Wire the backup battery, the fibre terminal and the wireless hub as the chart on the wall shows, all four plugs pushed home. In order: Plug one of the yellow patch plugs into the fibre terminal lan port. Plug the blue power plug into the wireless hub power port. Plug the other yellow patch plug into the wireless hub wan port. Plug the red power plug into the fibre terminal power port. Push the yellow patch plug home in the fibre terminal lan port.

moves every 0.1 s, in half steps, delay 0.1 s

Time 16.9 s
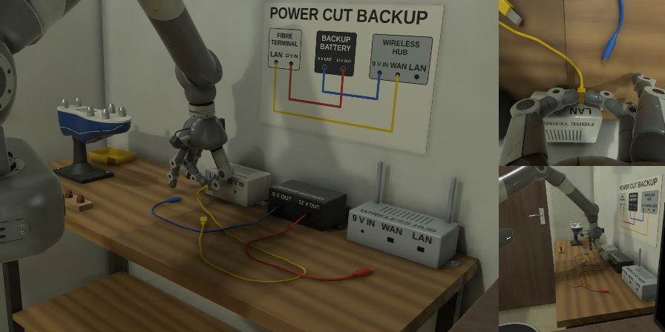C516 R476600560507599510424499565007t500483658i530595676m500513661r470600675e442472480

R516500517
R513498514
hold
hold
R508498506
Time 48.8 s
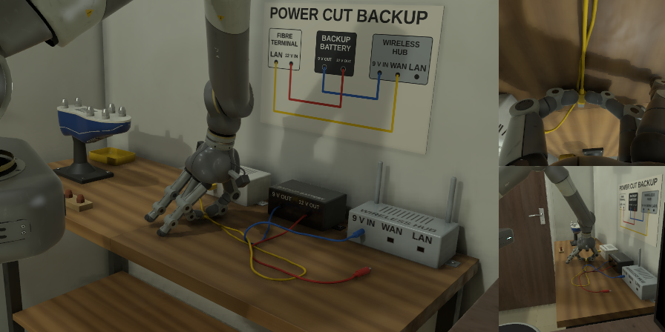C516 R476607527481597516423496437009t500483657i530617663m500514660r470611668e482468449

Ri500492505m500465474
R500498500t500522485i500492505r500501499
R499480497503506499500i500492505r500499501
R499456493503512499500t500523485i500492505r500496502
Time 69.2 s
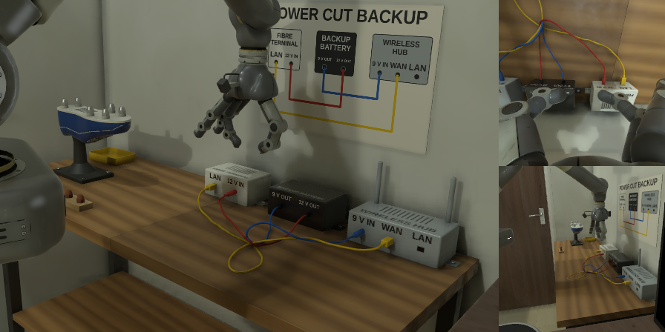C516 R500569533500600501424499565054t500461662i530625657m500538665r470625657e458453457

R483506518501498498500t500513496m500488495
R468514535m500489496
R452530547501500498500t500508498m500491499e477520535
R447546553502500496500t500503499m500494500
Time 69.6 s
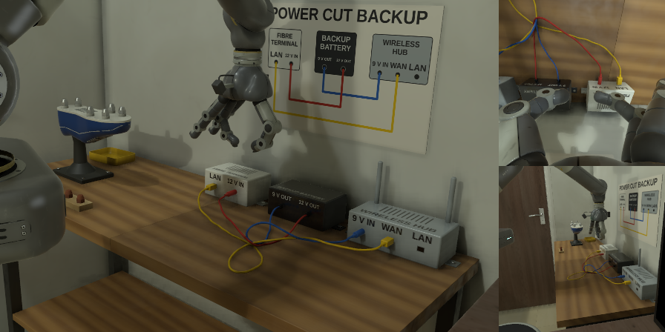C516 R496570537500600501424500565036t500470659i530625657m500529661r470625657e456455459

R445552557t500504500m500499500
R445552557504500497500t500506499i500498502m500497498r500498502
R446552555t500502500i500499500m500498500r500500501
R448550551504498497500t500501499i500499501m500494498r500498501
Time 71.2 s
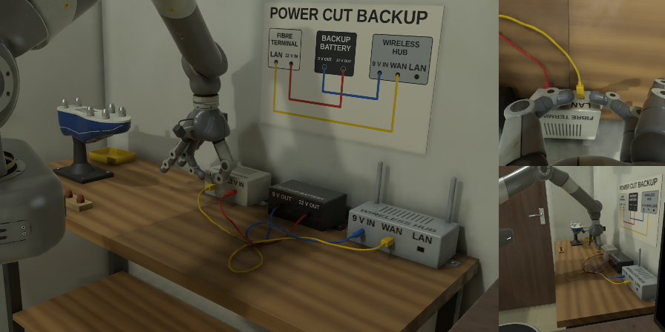C516 R476597560504600503424501565023t500476658i530623659m500522660r470625657e449475479

R502516501
hold
R500502500
hold
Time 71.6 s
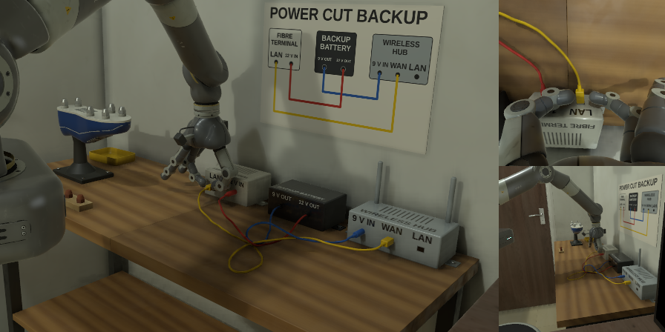C516 R477601561504600503424501565023t500476658i530623659m500522660r470625657e450477480

hold
Rt500506500i500502498m500496501
hold
Rm500495500
Rt500499500m500494500
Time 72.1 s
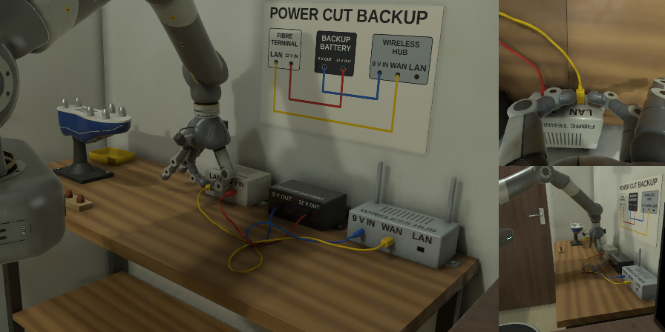C516 R477601561504600503424501565018t500479658i530622659m500520661r470625657e450477480

Rm500495500
Rm500495500
Rt500500499m500499499
Rt500509495i500501499m500487492r500497503
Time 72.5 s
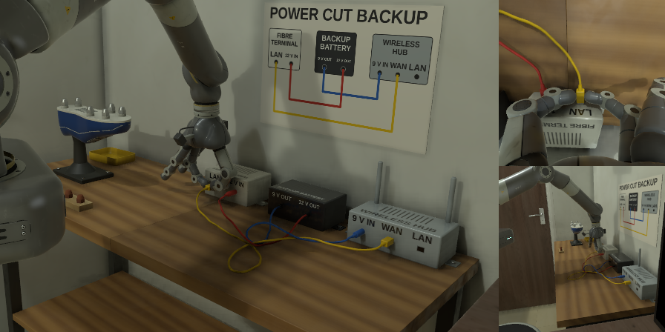C516 R477601561504600504424501565013t500478658i530622660m500514661r470625657e450477480

Rt500517490i500497502m500476483r500493506
Rt500522486i500494505m500469476r500493506
Rt500520487i500493506r500492506
Rt500521487i500495504m500467475r500492506
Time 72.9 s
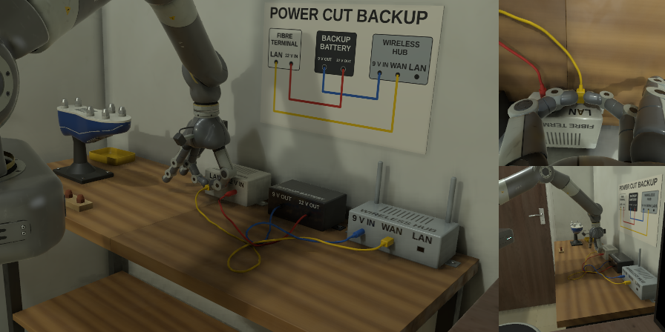C516 R476601561504600504423501564008t500482657i530616664m500513659r470619662e449477480

Ri500495503r500492506
Ri500496503r500492505
Rr500492505
R500500500500502500500i500501499r500493504
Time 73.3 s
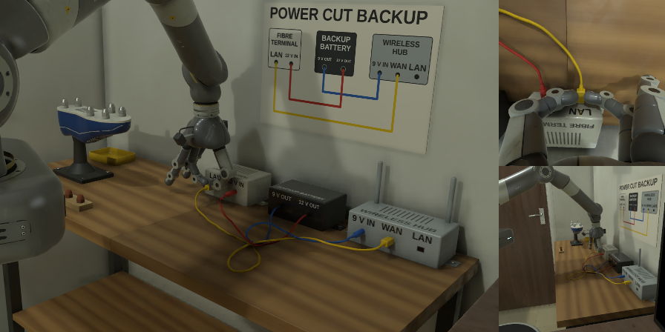C516 R476601561504600504423501564007t500482657i530607671m500513660r470608670e449477480

R501500503r500493504
R503500506500502500500
R507500508500502500500r500495502
R510500512
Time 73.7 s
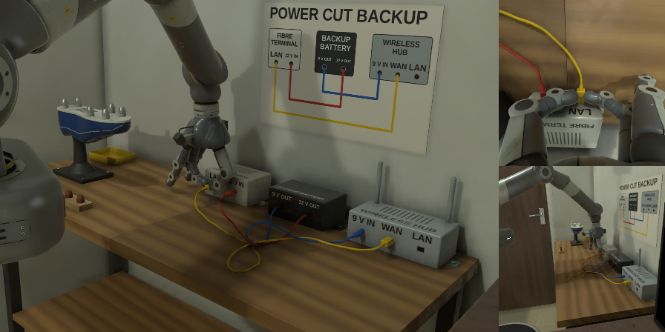C516 R476601561504600503424501565007t500482657i530604673m500513660r470601674e449478480

R510500512i500504497r500496501
Rr500496502
R510500510
hold
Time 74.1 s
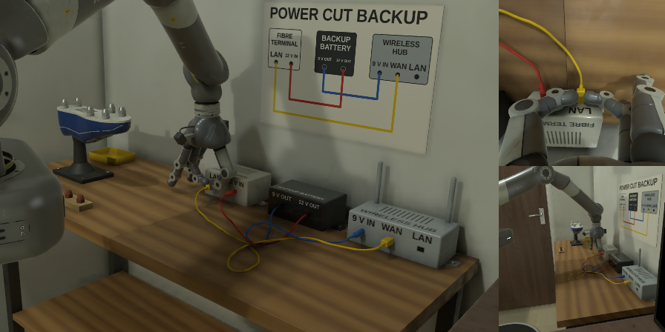C516 R477601562504600503425501566007t500482657i530602674m500513660r470595676e450479480

hold
R505498507
R501498503
R498500499
R497500496
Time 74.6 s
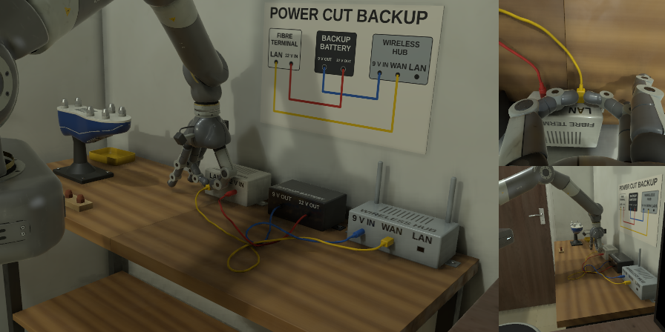C516 R477601562504600503425501566007t500482657i530602674m500513660r470594677e449478480

R497500496
R497500496
hold
hold
R500500500500500500500
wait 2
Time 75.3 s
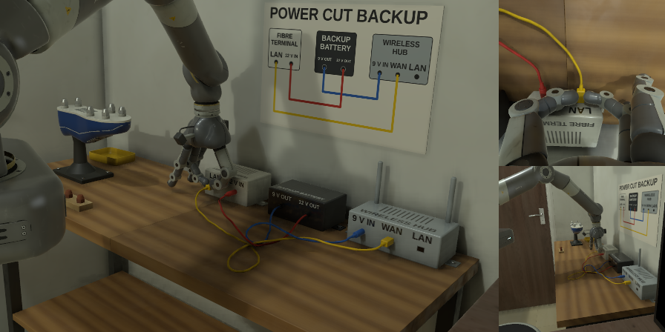C516 R477601562504600504424501565007t500482657i530602674m500513660r470594677e449478480

hold
Rt500513492i500504498m500478486
Rt500502499i500501500m500495498
Rt500499500m500501500
Rt500497500m500503500
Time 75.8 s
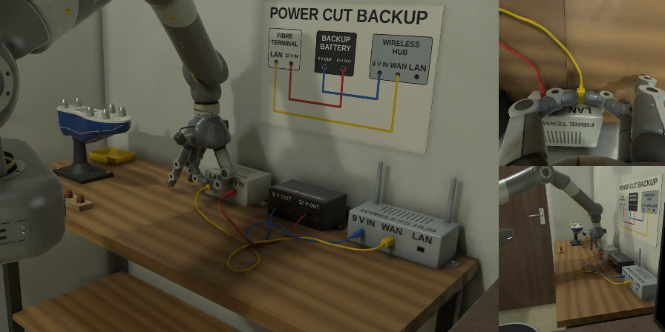C516 R477601562504600504424501565007t500482657i530603673m500513660r470594677e449478480

Rt500496500m500504500
Rt500494500i500505497m500507500r500506497
Rt500493500i500509495m500507500r500517491
Rt500497500i500513491r500523486
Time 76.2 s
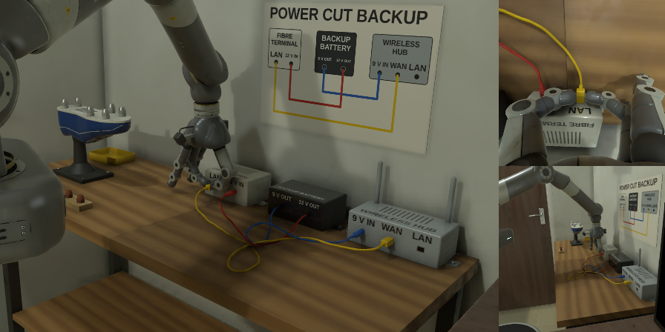C516 R477601562504600504424501565016t500478657i530601675m500517660r470595676e449478480

Ri500516488
Ri500512491r500513490
Rr500508493
Rr500506495
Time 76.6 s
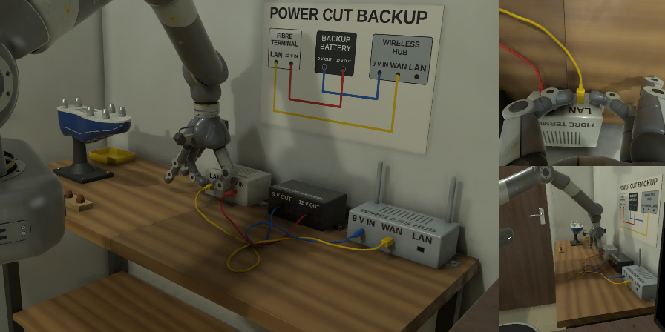C516 R477601562504600504424501565024t500475657i530614666m500522660r470618662e449478480

Ri500505496
Ri500505496
Ri500505496
R499488497t500494501i500505495m500507500
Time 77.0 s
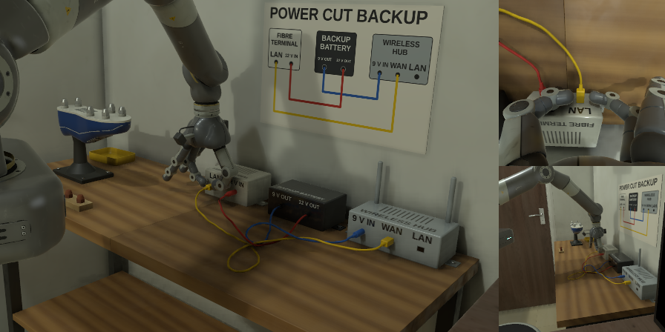C516 R477601562504600504424501565024t500475657i530619662m500522660r470624657e449478480

R498464490t500487503i500504496m500515504
R501440482499500502500t500487505i500504496m500514505
R510424473
R522420467497500501500t500495502
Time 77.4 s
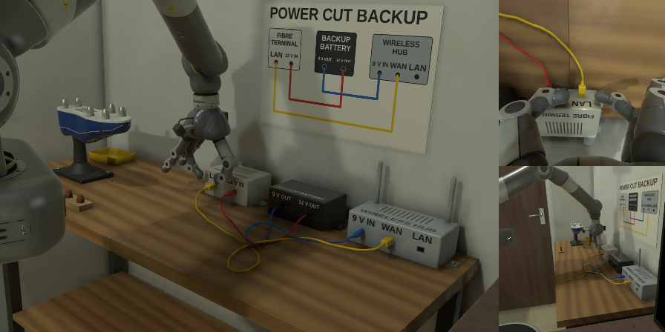C516 R477594560504600504424500565046t500465660i530620661m500534664r470624657e449472477

R532422458496500503500
R539430453496500503500m500501500
R547440446495500504500
R547452441495498504500t500499500
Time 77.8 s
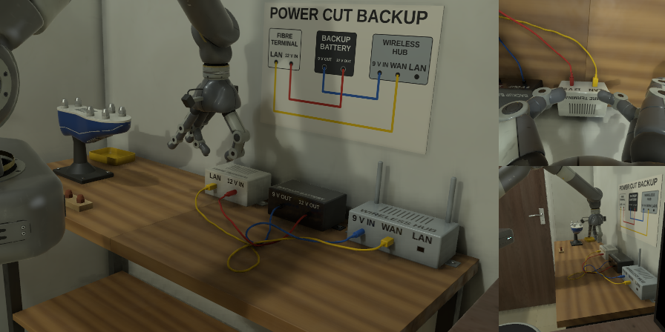C516 R483577551503600503424500565054t500461663i530621661m500537665r470624657e451460468

R544466447496498503500
R533480459496500503500
R518490480
hold
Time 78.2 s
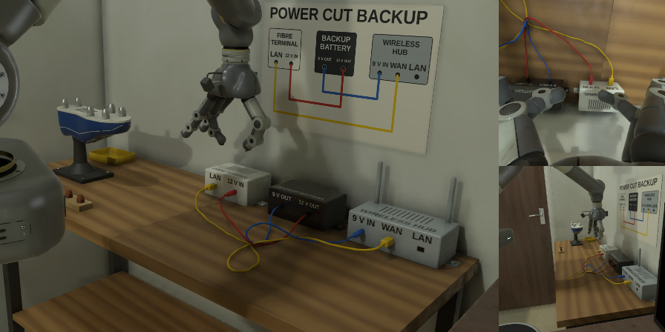C516 R492569539500600501423500564055t500460663i530621661m500538665r470624657e454454460

R499500502498500499500
hold
hold
R501500498
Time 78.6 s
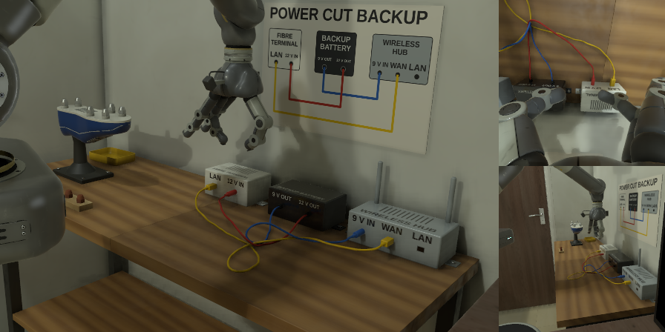C516 R493568539500600500424500565055t500460663i530621661m500538665r470624657e454454460

hold
hold
hold
hold
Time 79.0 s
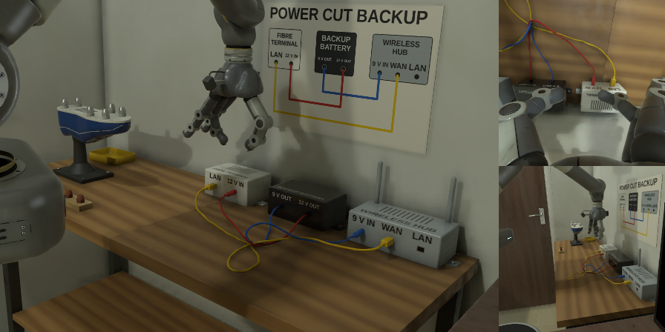C516 R493568539500600499424501565055t500460663i530621661m500538665r470624657e454454460

hold
hold
hold
hold
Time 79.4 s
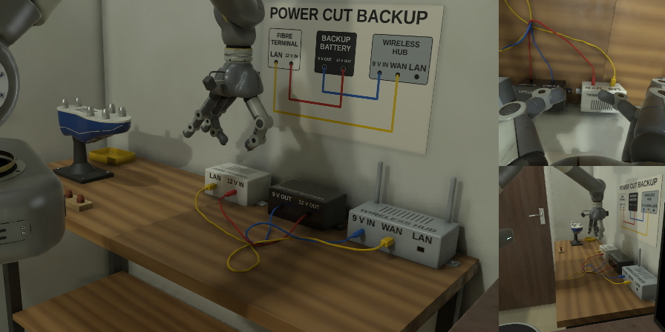C516 R493568539500600499424501565055t500460663i530621661m500538665r470624657e454454460

done
